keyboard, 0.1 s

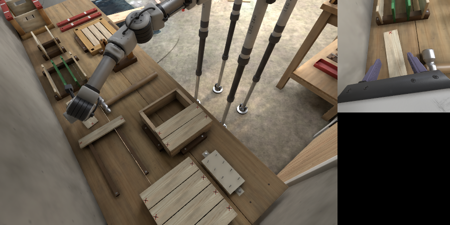R -426 645 444, -48 74 48, 70 -1 71, 72. Base. Camera 686, -6 84 54, 100 7 0

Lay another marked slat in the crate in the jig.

> f1 w1
